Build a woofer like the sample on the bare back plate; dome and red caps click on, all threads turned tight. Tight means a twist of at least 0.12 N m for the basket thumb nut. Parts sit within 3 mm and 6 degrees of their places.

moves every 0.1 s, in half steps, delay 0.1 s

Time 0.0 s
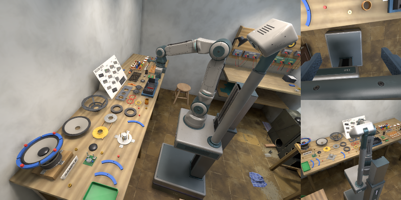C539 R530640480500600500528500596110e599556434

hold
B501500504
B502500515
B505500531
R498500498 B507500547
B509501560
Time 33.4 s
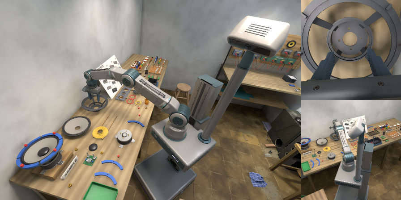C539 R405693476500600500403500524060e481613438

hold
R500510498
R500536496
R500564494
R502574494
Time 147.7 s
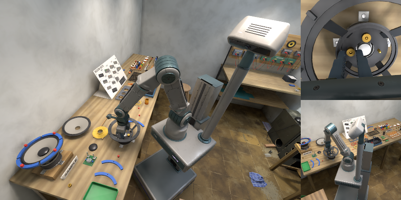C539 R474697393499600500494500600020e523566383

R500500500500380500500
R500498500500380500500
R500498500500380500500e498496524
R502500500500382500500
R502500500500382500500
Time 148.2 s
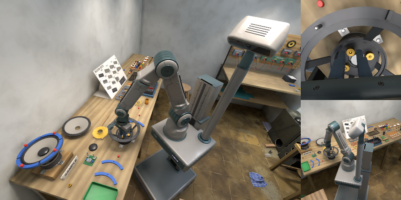C539 R474697394500600500411500545020e522565391

R500510500500406500500
R500526500500448500500
R500530498
R500518500
hold
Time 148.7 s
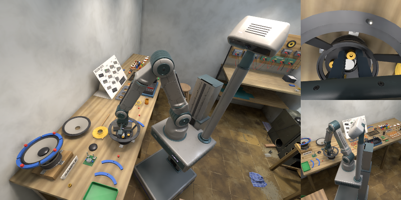C539 R474701393500600500400500493020e518566394

hold
hold
R500500500500500500480
hold
hold
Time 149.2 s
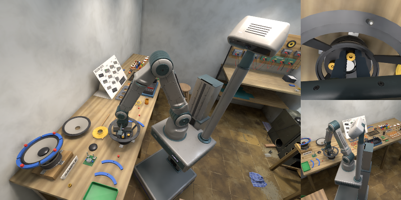C539 R474702394500600500400500493014e518567394

hold
R502500500500526500500
R500500500500570500500
R500500500500604500500
R500500500500618500500
R500500500500620500500
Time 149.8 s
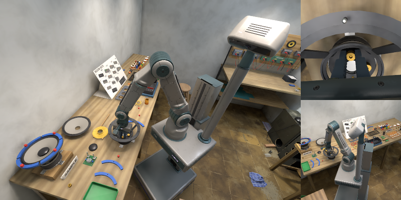C539 R474702394500600500409500542014e519567389

R500500500500620500500
R500500500500620500500e504510456
R500500500500620500500
R500500502500620500500
R500502502500620500500
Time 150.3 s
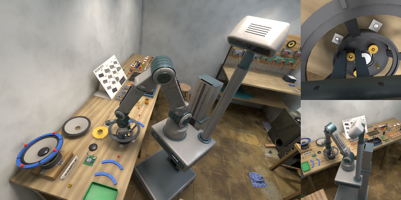C539 R474702393499600500491500600014e520569379

R500502502500618500500
R500502502500618500500
R500502502500620500500
R500502502500620500500e502522448
R500502504500620500500
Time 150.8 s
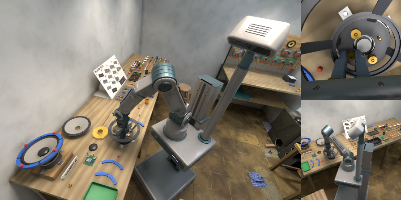C539 R474702393500600500582500558014e521572368

R500502504500620500500
R500502504500620500500
R502502502500620500500e503532442
R500502502500594500510
R500502502502550500506
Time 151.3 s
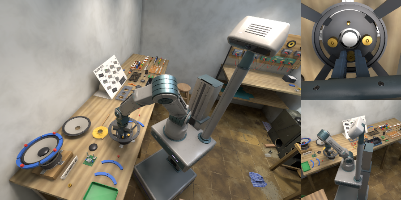C539 R474701394500600499591500459019e521579355

hold
hold
R500490500500474500500
R500474500500430500500
R500468502500396500500
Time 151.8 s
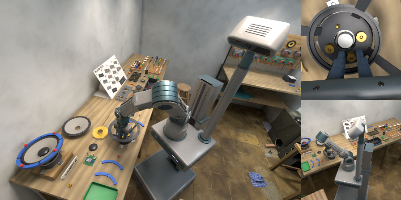C539 R474701394500600500591500458020e523577357

R500480500500382500500
R498494500500380500500
R498500498500380500500
R500500500500380500500e496484544
R500500498500380500500
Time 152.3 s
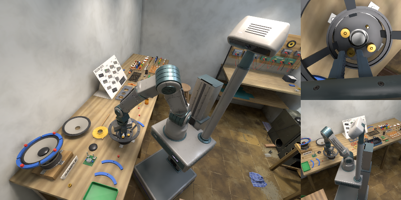C539 R474697394499600500583501555020e524569371

R500500498500380498500
R500498500500380500500
R500500500500380500500
R502500500500382500500
R500500498502382500500
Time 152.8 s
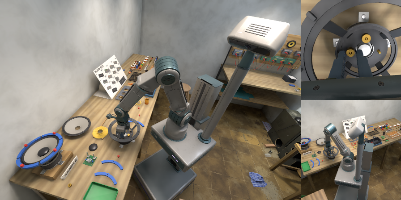C539 R474697394500600500494500600020e523566381

R500500500500380500500
R502500500500380500500
R500500500500380500500
R502500500500380500500e500496524
R500500500500380500500
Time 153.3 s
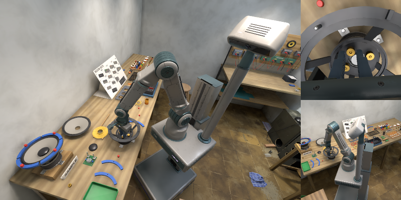C539 R474697394500600500411500545020e523565390

R500508500500406500500
R500524500500450500500
R502530500500486500500
R500520500
hold
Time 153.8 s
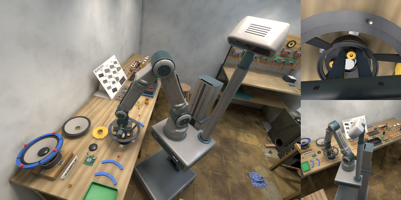C539 R475701394500600500400500493020e518567392

hold
hold
hold
R500500500500500500480
hold
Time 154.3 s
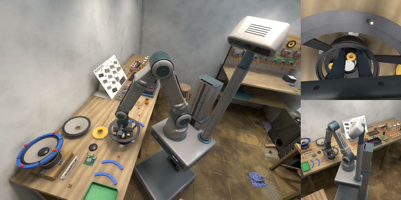C539 R474702394500600500400500494015e518567392

hold
hold
R502500500500508500500
R500500500500546500500
R500500500500590500500
R500500500500614500500
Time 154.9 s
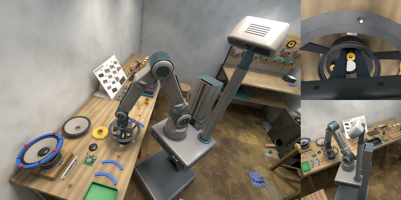C539 R474702394500600500403500523014e519567390

R500500500500618500500
R500500500500620500500
R500500500500620500500e502508456
R500500500500620500500
R500500500500620500500
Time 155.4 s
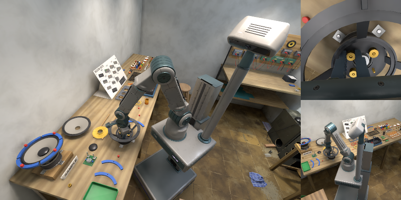C539 R474702393500600500471500596014e519569380

R498502502500620500500
R498502502500620500500
R498502502500620500500
R498502502500620500500e504520450
R500502504500618500500
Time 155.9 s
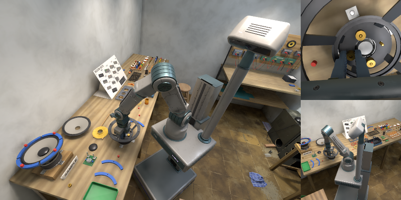C539 R474702393500600500568500573014e520572369

R500502504500620500500
R500502504502620500500
R500502504502620500500e503530442
R500502504502620500500
R502502504500612500510
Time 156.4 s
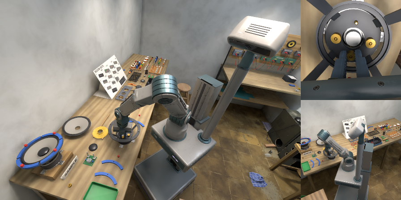C539 R474702393500600499598500478014e521578357

R502502506500574500506
hold
R500500500
R500498498502492500500
R500482500502454500500e515482513
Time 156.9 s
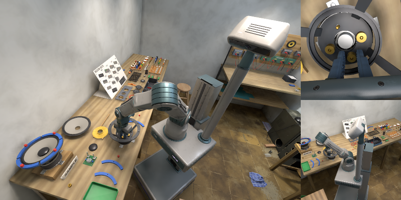C539 R474702394500600500586500449020e521581353

R500468500500410500500e523464536
R500472500500384500500e518458554
R500488500500380500500
R498498500500380500500
R498500500500380498500
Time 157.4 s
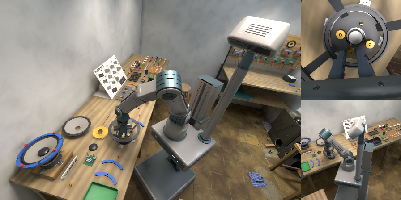C539 R474697394500600500593501537020e524572365

R500500500500380500500
R500500498500382500500
R502498500500382500500
R500498500500380500500e499488536
R500500498500380500500
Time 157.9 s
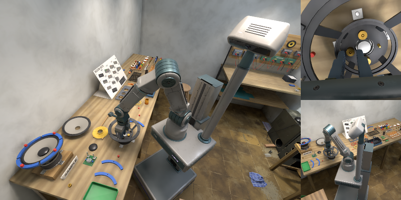C539 R474697394500600500515500599020e524567377

R500500498500380500500
R500500500500380500500
R500500500500380500500
R500500500500382500500
R500500500500382500500
